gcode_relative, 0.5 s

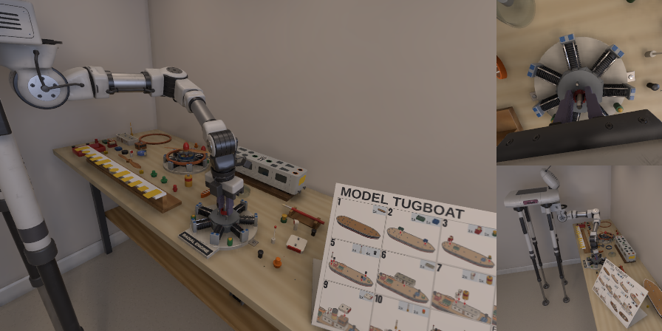R 519 -403 64, 13 -1 -99, 0 -100 1, 22. Base. Camera 40 -805 501, 75 52 -41, 60 -80 8

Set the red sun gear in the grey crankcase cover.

G91 G1 X1.9 Y-0.7 Z-9.4 A0.0 B0.0 C0.0 S13.8
